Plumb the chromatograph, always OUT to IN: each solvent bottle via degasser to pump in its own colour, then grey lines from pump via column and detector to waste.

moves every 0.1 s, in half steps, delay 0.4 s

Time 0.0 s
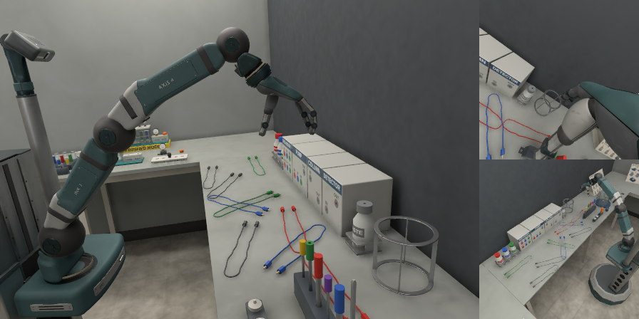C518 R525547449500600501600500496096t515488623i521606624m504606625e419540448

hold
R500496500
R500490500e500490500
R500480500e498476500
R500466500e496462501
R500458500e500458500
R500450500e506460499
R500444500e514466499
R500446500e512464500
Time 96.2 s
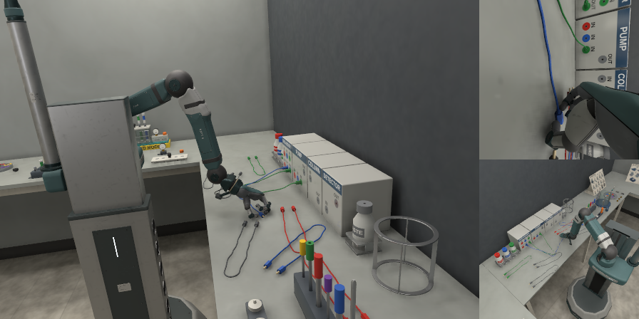C518 R509648532533577445586500552014t517527606i517568607m507543574e443521547

hold
Rt500502500i500495500
Ri500500501
Rt501507497i501493496m500500499
Rt502516491i503485490m500500497
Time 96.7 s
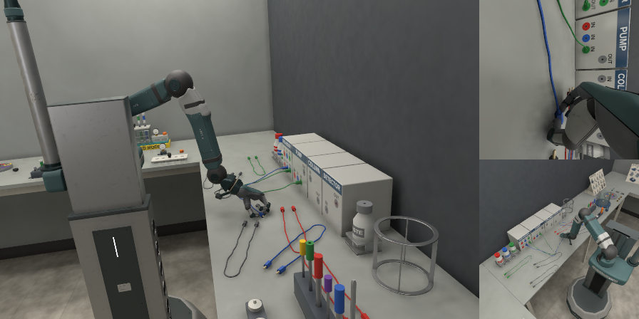C518 R509648532533577445586500552006t517531606i518561608m507543574e443520548

Rt503519489i504482488
Rt502514492i502486492m500500497
Rt502514493i501486493m500500497
Rt502509496i501489496m500500497
Rt502510495i500488494m500500497
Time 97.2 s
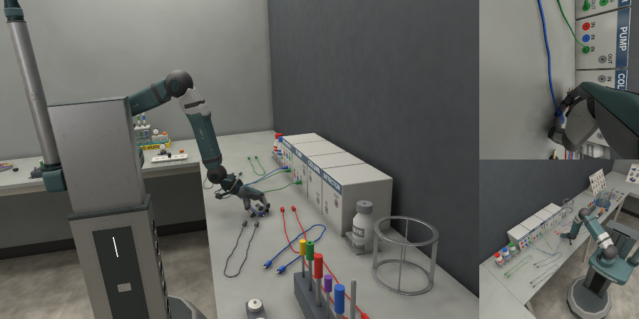C518 R509648532533577445586500552001t517535605i520558606m507544572e443520548

Rt502513493i500486492m500500497
R498500500t503517490i501483490m500500497
R498482500t503520488i501482488m500500497
R502458500t503519489m500500497
R503444507496496503500t502515492i503485491
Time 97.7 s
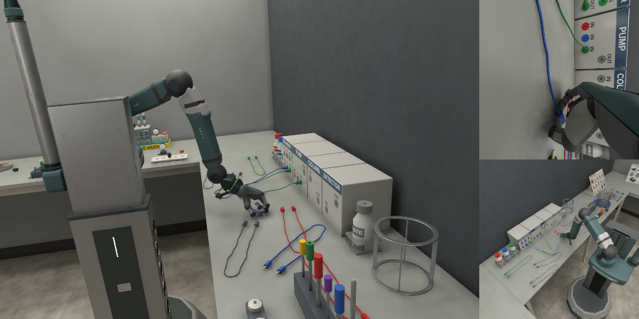C518 R509647532533577445586500551001t518535605i521557607m507544567e443520548

R510440521493490505500t501511494i502489493m500501498
R517448537488482510500t501509495i502491495
R523454548485474515500m500501499
R525464554483472517500
R525472558483470516500
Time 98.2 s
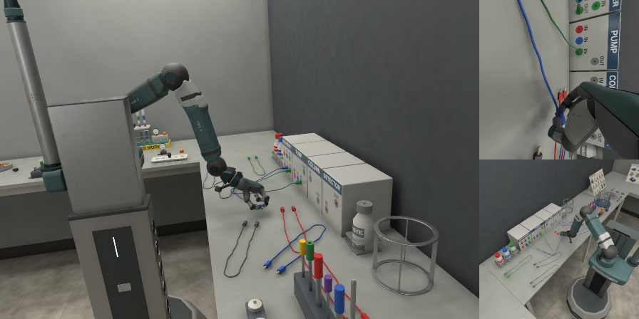C518 R509638534534576444584503554001t519535605i518558607m507544563e439512549

R526484560485470515500
R526492560485470515500
R525498558485470515500
R526500560485470515500
R526500560484468513500t501510495i501489494m500500501
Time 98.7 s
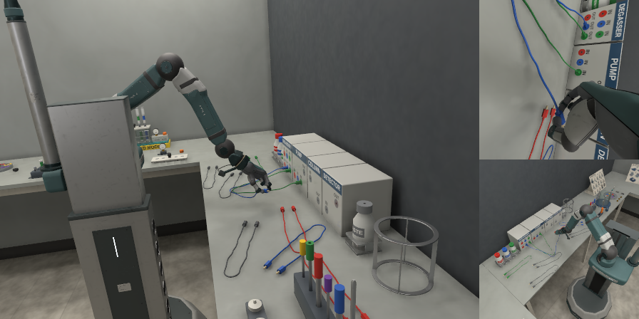C518 R516629547538572442566522572002t519535606i520558607m507545562e436505557

R526500560484468513500t501509496i501491495
R526500560484468513500t501511494i502488493
R525500558484468513500t501514492i503486492
R526502560484468513500t502516491i503484490
R524506561486468513500t502519489i503483488
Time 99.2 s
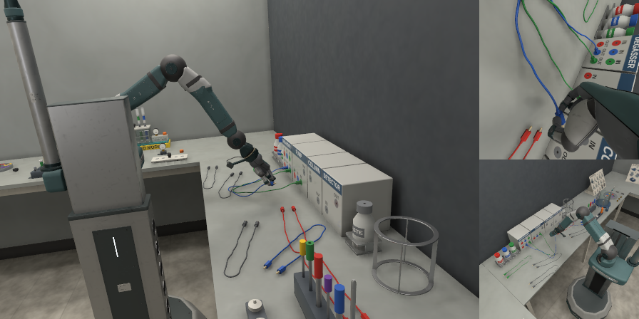C518 R523629562545569443540541582002t519534606i518558607m507545563e437508565

R526512560486468513500t502521487i504481486
R525520558486468511500t502522486i505480485
R525532558486468511500
R527538556488468510500
R536536550490474510500
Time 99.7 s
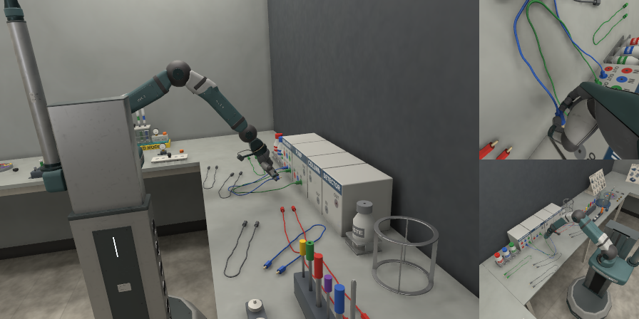C518 R529629576552567447514555583002t519535605i519557607m507545563e440512571

R542526539493482507500
R543514524496490503500
R539504513
R523500506
Rt501518489i504482488m500500499
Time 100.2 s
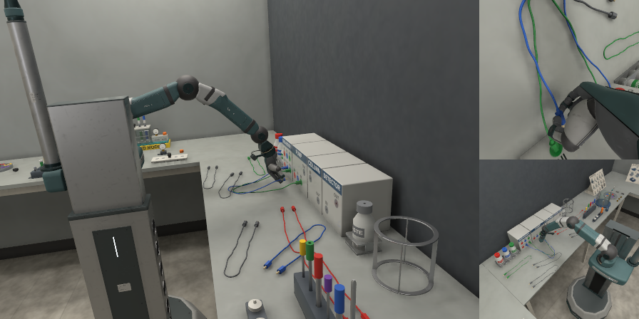C518 R539638591558567454485564575001t519535605i518558607m507545563e446530579

Rt501514492i503486491m500501498
Rt500510495i502489494
R502500500t500508496i502491495
R504500501496496503500m500500501
R509502502495490507500
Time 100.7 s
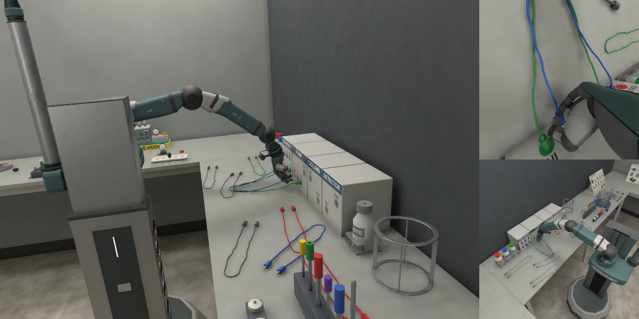C518 R544639592559567455484565575002t519535605i519558607m507545562e448537579

R511502504494488509500
R511504504493490507500
R511502504497492505500
R513500502
R513498502
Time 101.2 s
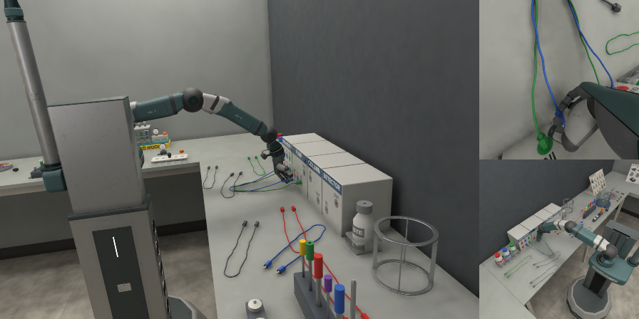C518 R545639593559568456479566572003t518534606i519558607m507546562e448539580

R510500500
R506500501500500500500
Rt500511494i501488493m500499501
Rt501514492i502486491
Rt501516491i503484490
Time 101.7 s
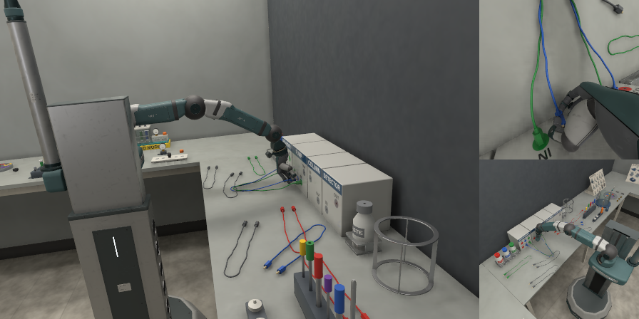C518 R548639594559568457474567570002t518534606i519558607m507546562e449547580

R504498499t501519488i504481487
R498498498t502521487i505480485
R489498498
R487500496i504480486
Rt501516491i504483489m500501499
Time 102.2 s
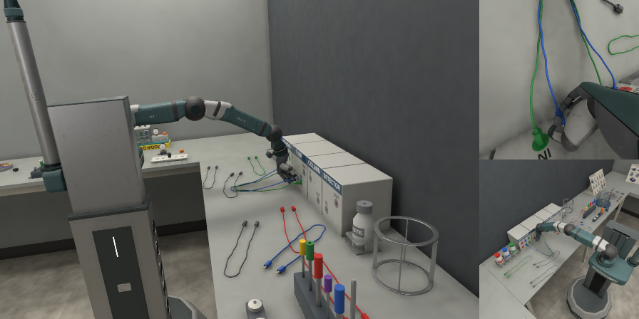C518 R548640594559568457473567570002t519535605i519558607m507545563e449548580

Rt500512494i503486492m500501498
Rt500508496i502490494
hold
R500500502t500508496m500500501
R504500501500502502500
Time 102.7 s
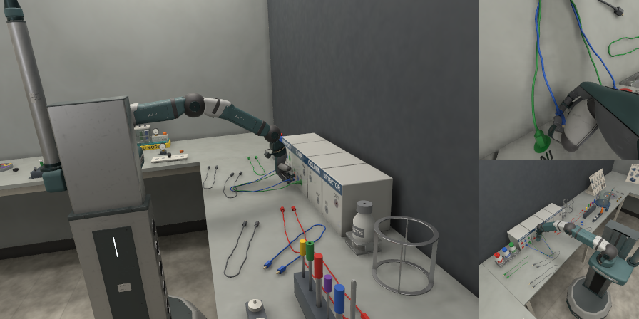C518 R547639593559568457474567570002t519535605i518558607m507546562e449544580

R511502502
R513500502500502502500
R508500500
R504498501m500499500
Rt500512494i503488493
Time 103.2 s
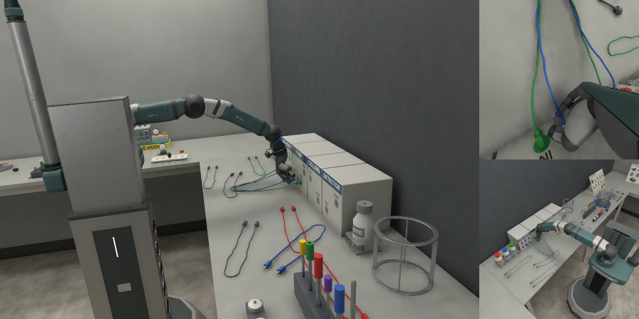C518 R548639594558569456474566570002t518534606i518558607m507546562e449547580

Rt500514493i503486491
Rt501517491i504484489
R504500499t501520488i504481486
R508500500t502521487i505480485
R511498502
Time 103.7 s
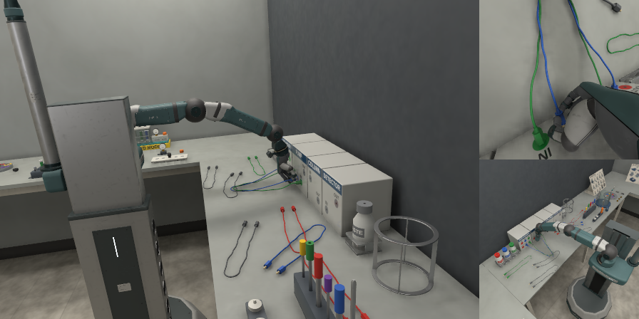C518 R548639594557569456474566570002t519535605i518558607m507545562e449549580

R511498502
R508498500
hold
hold
hold
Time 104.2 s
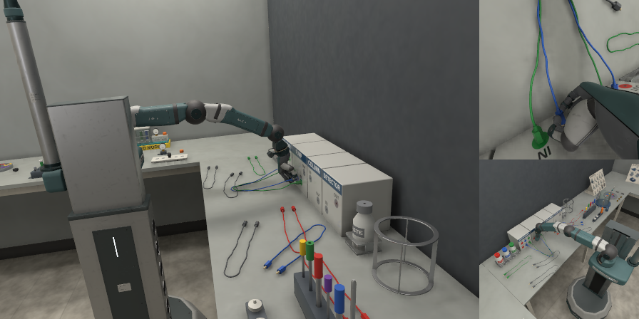C518 R550640594557569456474566570001t520535605i519558607m507545562e450552580

R502498502t500516492i504483489
R500500502t500506497i502493496
Rt500499500i500501500
R500500500t500497501i499503500
R492500500502502500500t500495501i499504500
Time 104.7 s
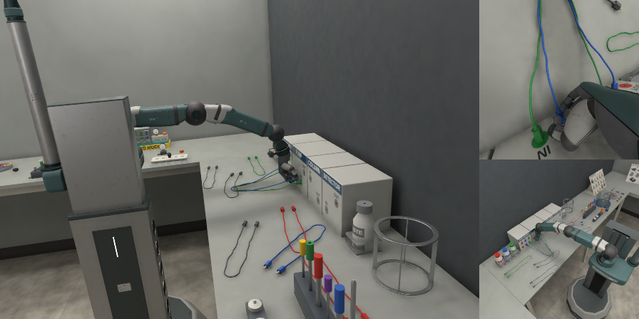C518 R550640594557569456474566570001t520535605i518558607m507545562e450552580

R482500499504506497500
R480498500505514495500t500498499i500501500
R482498499509518492500t499500500i500501500m500499505
R488498500509516494500t498500500i500501500m500498507
R492498501505512495500t498500501m500498508
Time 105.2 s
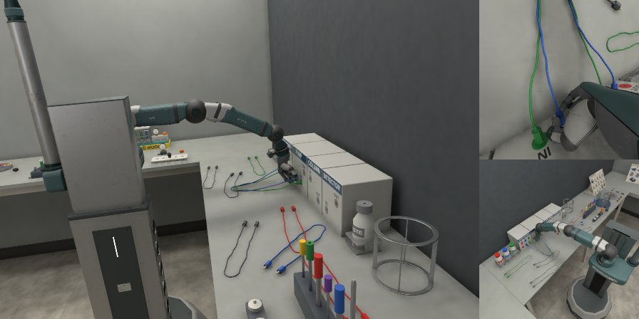C518 R548640594557569456476566571008t520530606i518562607m507545562e449547580

R496500501504506497500m500500506
Rm500501505
hold
Rt499505500i500496500
hold
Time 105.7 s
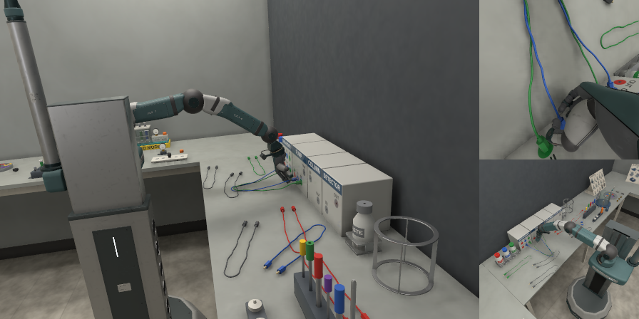C518 R545639594555569453488562577008t518530606i518563607m507543571e448540580

Rt500504500i501496500
Rt500502500i500496500
Ri500496501
Rt500502500i500496500
Rt500497500i500495500
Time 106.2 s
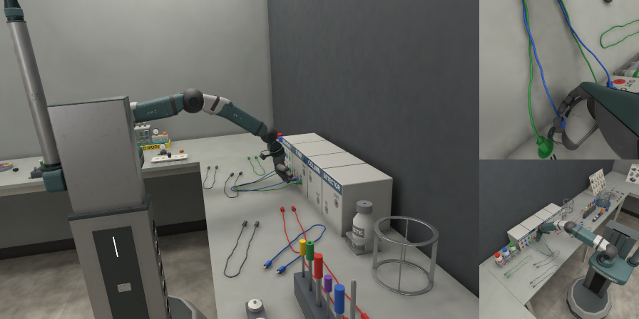C518 R545639594555569453488562577002t517534606i518560607m507544574e448540580

Ri501495500
Rt501502498i501497498
Rt501511495i502492494m500500497
Rt502517492i503488491
Rm500500497
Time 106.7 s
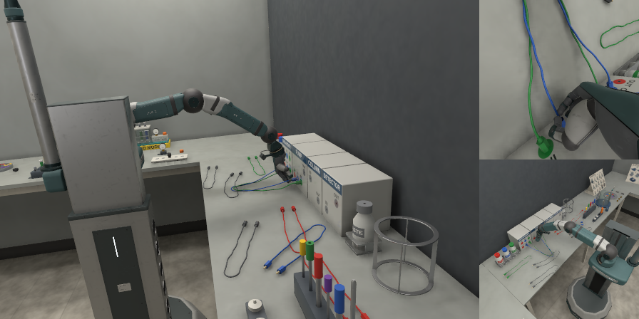C518 R545639594555569453488562577000t517534606i519553608m507544574e448540580

Rm500500497
R500498502t501510495i502491495m500500497
Rt500506497i501494497m500500497
Rt500503499i500497499m500500497
hold
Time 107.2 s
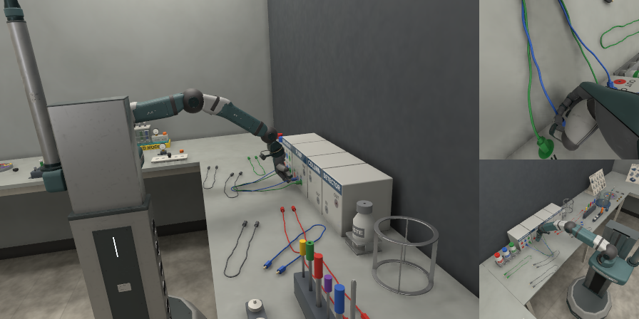C518 R545639594555569453488562577000t518538605i519552607m507544570e448540580

Ri501496498m499500500
R504496501t500505498m500500501
R506494501i501495497m500500502
R511494502t501506497
R514496501i501494497
R518496501t500507497
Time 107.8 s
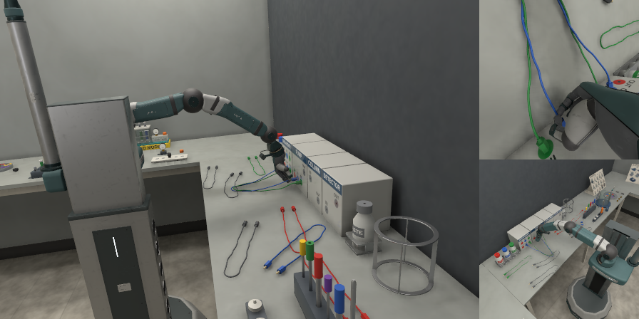C518 R545639594555569453488562577000t518537606i519553608m506544567e448540580

R520496500t500508497i501493496
R520496500
R521498502500502500500t500509496i502492495m500500499
hold
Rt499510496i500491495
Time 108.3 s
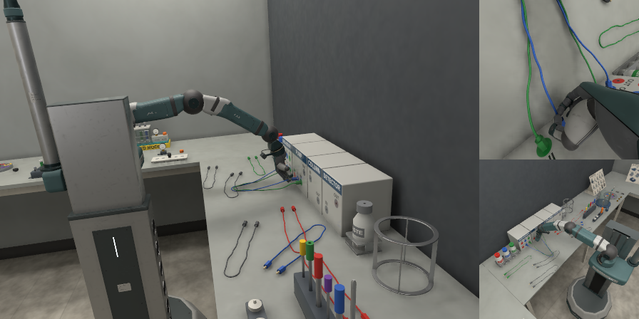C518 R546638594555569453488563577000t519537606i519553608m507544568e449542580

hold
Rt499510495m500500499
Rt499511494
R504500499i496491495m500500499
R496500499t499512494m500500499
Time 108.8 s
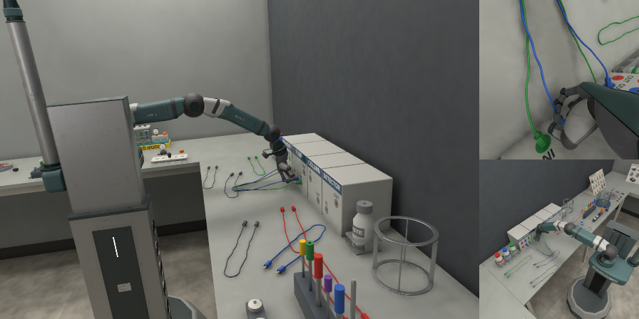C518 R548638594554569453488562577000t521538605i525552607m507544567e449544580

Rt499512493i498489493
R502498500t500513493i502487492m500501499
Rt501514492i503486491m500501499
hold
R500500500
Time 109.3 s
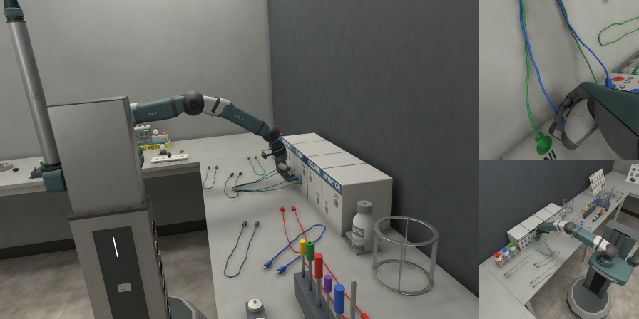C518 R547639594554569453488562577000t519539606i519553608m507544566e449542580

Rt501515491i503485490m500500499
hold
Rt501516490i503484489m500500498
R500500500
hold
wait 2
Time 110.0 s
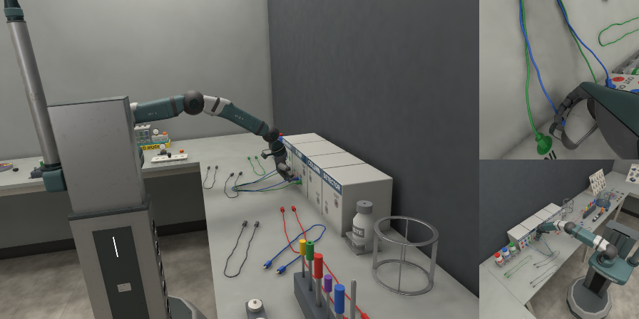C518 R547639594554569453488562577000t519539606i519552608m507545564e448542580

hold
Rt500513493i502488491m500500501
Rt499503497i501498496m500499505
Rt498493501i499510499m500500506
Rt498488503i498513500m500498508
Rt498487504i497513501m500499507
Rt499493501i498506501
Rt499499499
Rt500501498i500499500
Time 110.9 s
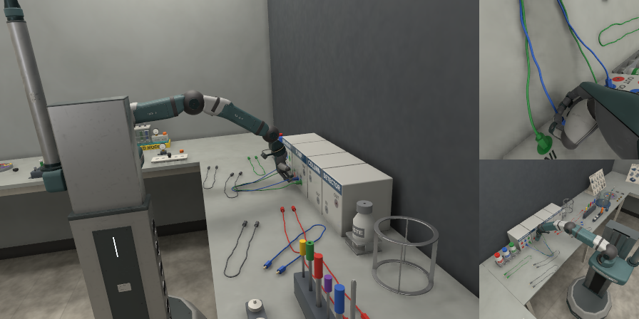C518 R547639594554569453488562577000t519536605i519557607m507544568e448542580

R493492505500498500500
R482482512
R472472513500496500500
R463468511
R454466505500498500500
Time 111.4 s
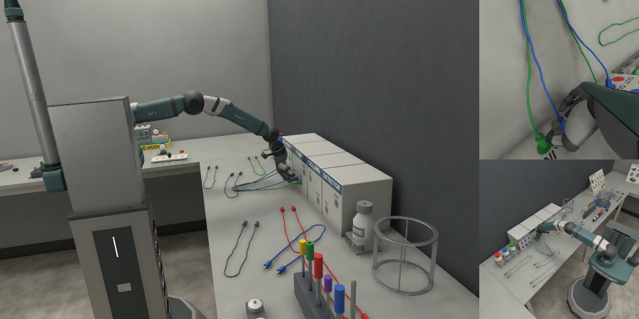C518 R547639594554569453488562577012t517528607i517566608m507543574e448541580

R442464497500498500500
R444466492
R456472494
R475484497
R489494498
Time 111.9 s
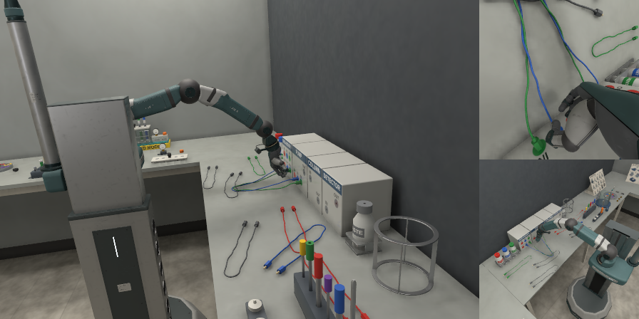C518 R538631596556569454486562577011t517528606i517566608m507543574e443524581

hold
hold
hold
B497500500
B489500500
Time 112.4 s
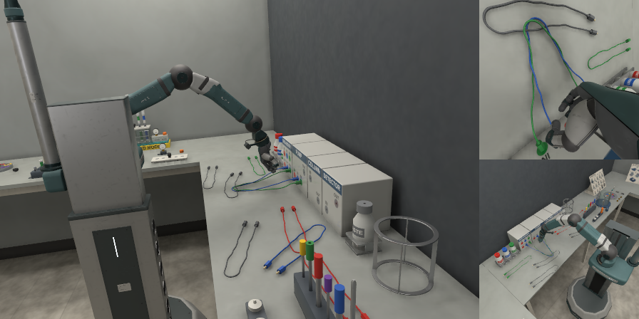C518 R529626595556569454486562577011t517528606i517566608m507543574e440516580

B477500500
B464500500
B454500500
B446500500
B439500500
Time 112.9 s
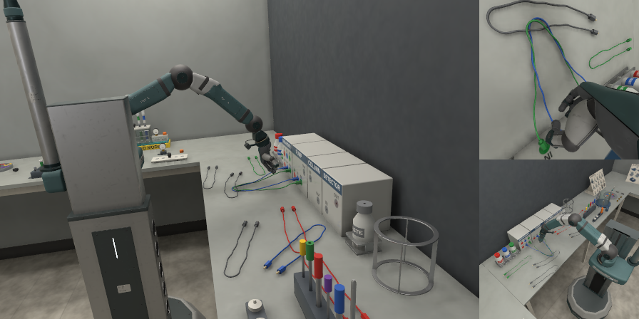C518 R530626591556569454486563577011t517528606i517566608m507543574e441516576

B434500500
B432500500
B431500500
B433500500
B437500500
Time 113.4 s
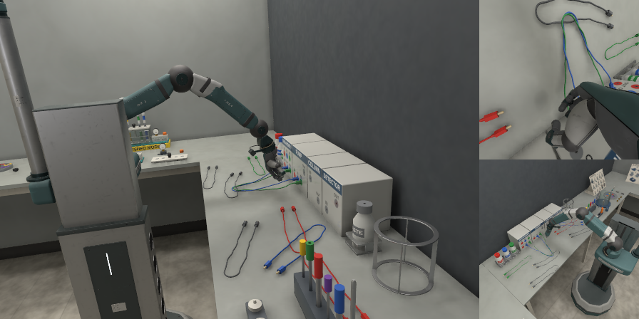C518 R535626562556569454486562577011t517528606i517566608m507543574e445516547

B443500499
B451500499
B460500500
B472500500
B483500500
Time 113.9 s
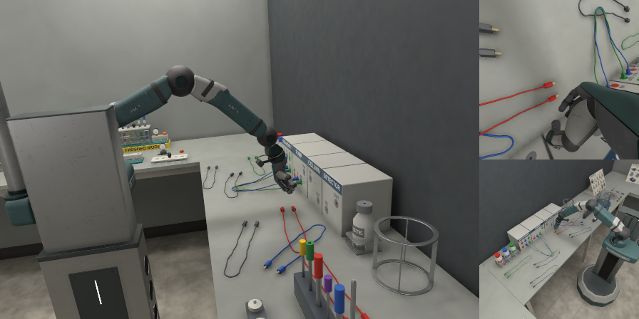C518 R540626529556569454486562577011t517528606i517566608m507543574e451516514

hold
hold
hold
hold
hold
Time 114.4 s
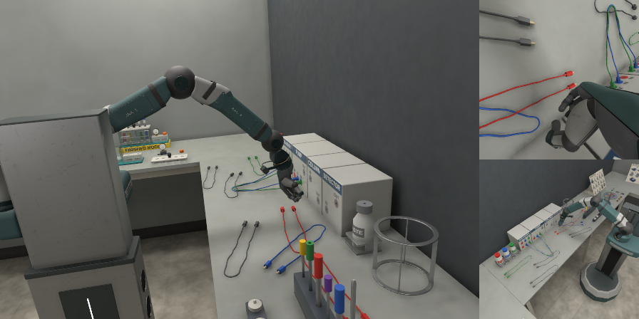C518 R543626515556569454486562577011t517528606i517566608m507543574e453516501

R500502490504508499500t500501500i500499499
R502504479506518499500t500503499i501496498m500500499
R504506469510528498500t500501500i500498500m500501500
R505508462513534495500t500504499i500496499m500500498
R504508457515538495500t500500501i500501501m500500501
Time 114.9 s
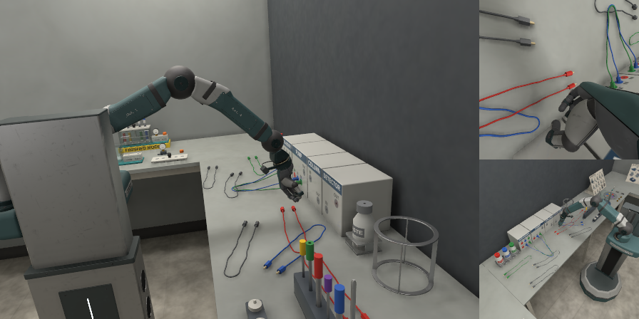C518 R543627515555569454488562578011t517528606i517565608m507543574e453516501

R504508457515538495500i500502501
R504508457515536495500
R504508457515536495500t500499500
R506508454515536495500
R506508454515536495500
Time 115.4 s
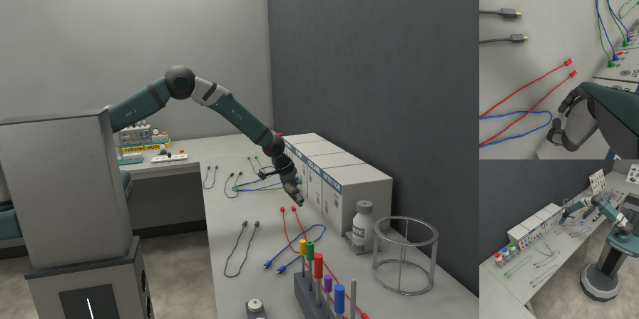C518 R543629505542573447514552584008t518530606i518563607m507543574e454516496

R504510455515536495500
R504510457515536495500
R504510455515536495500
R506510454517536495500
R506510454517536493500
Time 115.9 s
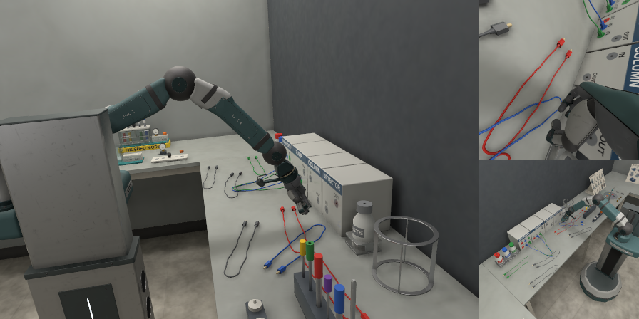C518 R544631494528579446544540581009t517530606i518565608m507543574e455517490

R506512454517536493500
R504512455517534493500
R504514455517534493500
R503516453517534493500
R503516453517534493500
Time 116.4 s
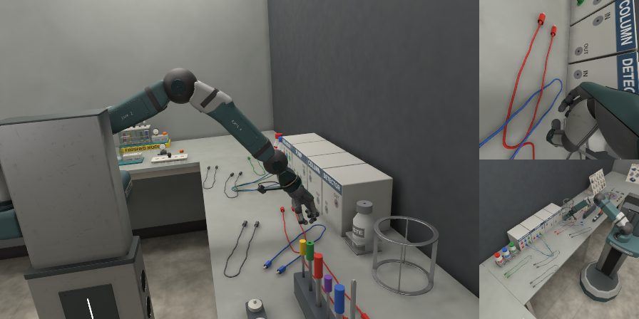C518 R545634482515586452570525567009t517530606i518565608m507543574e456518484

R503514453519536492500
R501514453519536492500
R501514453519534490500
R502514455517530491500
R503512463513524493500
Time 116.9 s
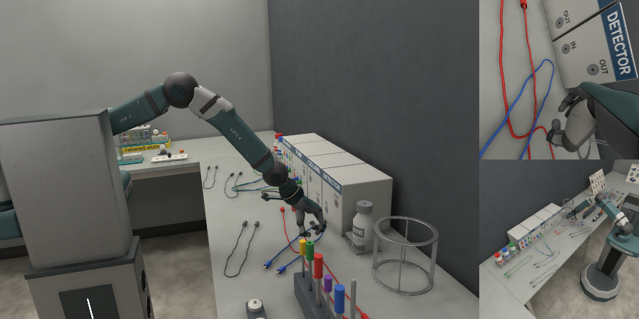C518 R545638471507593463589511544009t517530606i518565608m507543574e458521478

R501508475509518496500
R499504486506510497500
hold
hold
hold
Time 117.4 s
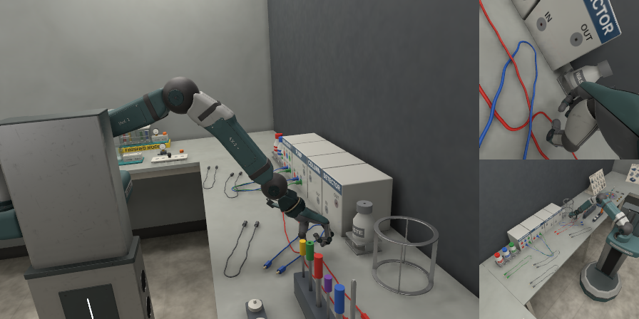C518 R546642462505596474598501522009t517530606i518565608m507543574e458524472

R500510500
R502520500
R502526498
R502524498
R500522498
R502520498
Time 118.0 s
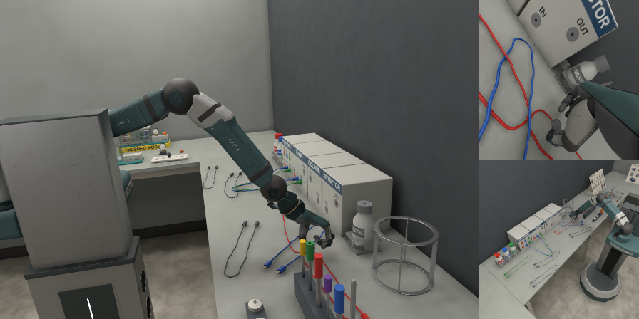C518 R546643461505597475598500520009t517530606i518565608m507543574e459525472

hold
R500506500
Rt500505500i500496501
hold
Ri500496501
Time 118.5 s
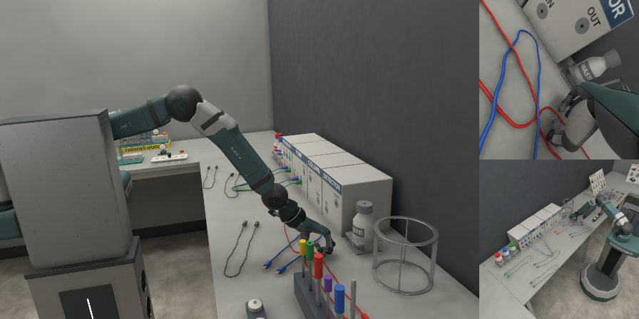C518 R546649460506597475598500520009t517530606i518564607m507543574e460529471

Ri500496501
Rt500501500i500496501
Rt500502500i500496501
Rt500502500i500496501
Rt500503500i500496501
